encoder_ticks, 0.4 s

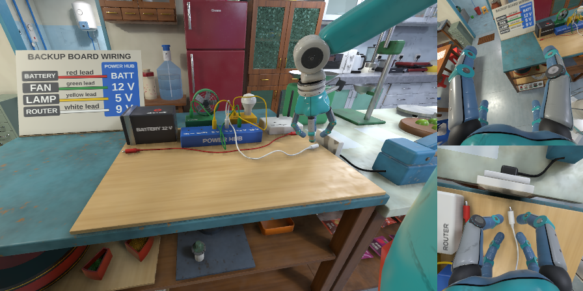R joints 47 100 -77 111 77 -70 -81, 297 -584 59, -13 -30 -94, -36 90 -24, 34, tips 0 -24 123, 23 0 123, 0 24 123, -24 0 123. L joints 5 74 51 132 -74 81 -51, 341 368 429, 72 -48 -50, -29 -86 42, 126, tips 0 73 123, 73 0 123, 0 -73 123, -73 0 123. Torso joints 471. Base. Head -44 28. Camera 142 -63 272, 64 -61 -47, -69 -72 0
2586,3181,1168,3306,2921,1246,1128,34,0,-24,123,23,0,123,0,24,123,-24,0,123,2100,2893,2625,3546,1202,2969,1472,126,0,73,123,73,0,123,0,-73,123,-73,0,123,471,0,0,2048,1548,2366

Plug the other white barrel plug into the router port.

2573,3188,1158,3330,2862,1247,1113,34,0,-24,123,23,0,123,0,23,123,-23,0,123,2100,2893,2625,3546,1202,2969,1472,126,0,73,123,73,0,123,0,-73,123,-73,0,123,471,0,0,2048,1550,2366
